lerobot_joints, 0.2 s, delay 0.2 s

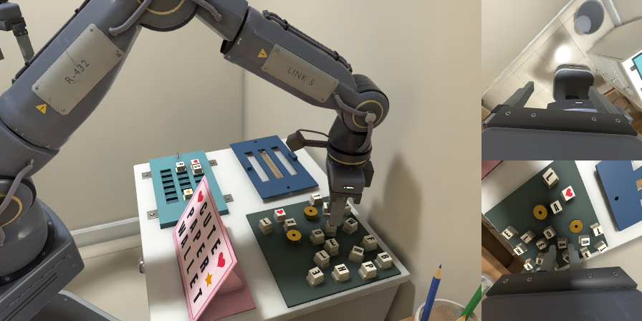R joints 24 41 -41 70 15 60 11, 397 -608 777, -1 1 -100, 94 34 -1, 23. L joints -28 7 -9 107 -19 73 26, 368 167 958, 0 0 -100, 0 -100 0, 110. Torso joints 399. Base. Camera -94 -667 1226, 72 37 -58, 46 -89 -1
{"right_j1.pos": 24.5, "right_j2.pos": 41.0, "right_j3.pos": -40.7, "right_j4.pos": 70.4, "right_j5.pos": 15.4, "right_j6.pos": 60.4, "right_j7.pos": 10.8, "right_grip.pos": 21, "left_j1.pos": -28.5, "left_j2.pos": 7.2, "left_j3.pos": -9.4, "left_j4.pos": 107.2, "left_j5.pos": -18.5, "left_j6.pos": 73.3, "left_j7.pos": 25.7, "left_grip.pos": 100, "t1.pos": 398.6, "forward.pos": 0.0, "left.pos": 0.0, "turn_left.pos": 0.0}

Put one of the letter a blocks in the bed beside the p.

{"right_j1.pos": 24.9, "right_j2.pos": 41.6, "right_j3.pos": -40.3, "right_j4.pos": 70.6, "right_j5.pos": 15.6, "right_j6.pos": 59.3, "right_j7.pos": 10.1, "right_grip.pos": 21, "left_j1.pos": -28.5, "left_j2.pos": 7.2, "left_j3.pos": -9.4, "left_j4.pos": 107.2, "left_j5.pos": -18.6, "left_j6.pos": 73.4, "left_j7.pos": 25.7, "left_grip.pos": 100, "t1.pos": 398.6, "forward.pos": 0.0, "left.pos": 0.0, "turn_left.pos": 0.0}
